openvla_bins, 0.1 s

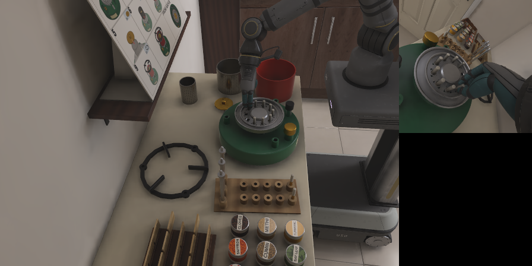R 151 -90 983, 8 70 71, -32 69 -65, 0, tips 13 32 104, 20 48 105, 6 42 105. Base. Camera 775, -9 -69 -71

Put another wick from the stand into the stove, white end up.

128 125 125 128 128 128 5 128 127 128 128 129 128 128 129 128 128 128 128
